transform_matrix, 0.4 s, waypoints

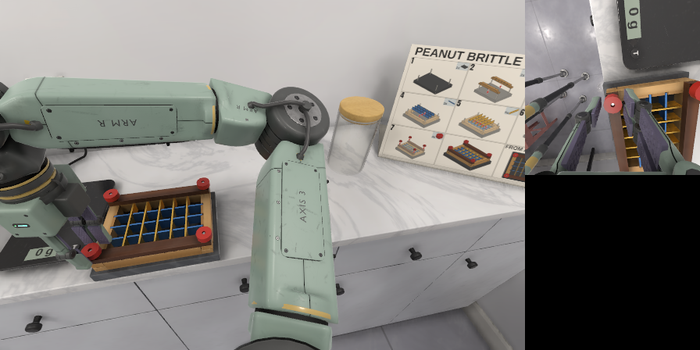R 410 331 84, 0 -1 -100, 98 18 0, 35. Base. Head 9 43. Camera 238 12 449, 73 11 -68, 15 -99 0
matrix: -0.180 0.984 -0.002 0.410 0.984 0.179 -0.005 0.331 -0.005 -0.003 -1.000 0.084; gripper: 0.035
base: 0.000 0.000 0.000
head: 0.149 0.746

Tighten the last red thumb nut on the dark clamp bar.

matrix: -0.893 0.451 0.003 0.410 0.451 0.893 -0.004 0.331 -0.004 -0.002 -1.000 0.085
